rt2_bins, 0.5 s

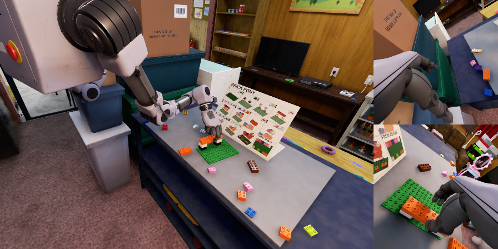R 500 -302 96, 2 -2 -100, -45 -90 1, 43, tips 15 17 124, 23 76 125, 5 75 125, -12 43 58, -27 39 53. L 470 275 353, 0 0 -100, -100 0 0, 96, tips 15 12 123, 26 -105 124, 5 -106 125, -16 -106 122, -40 -102 103. Base. Camera -233 -596 642, 72 45 -53, 56 -83 5

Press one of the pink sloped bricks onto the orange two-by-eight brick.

0 87 56 129 129 129 115 101 128 126 128 128 131 128 128 131 128 128 126 132 128 128 130 128 128 128 128 128 128 0 128 128 128 128 128 128 128 128 128 128 128 128 128 128 128 128 128 128
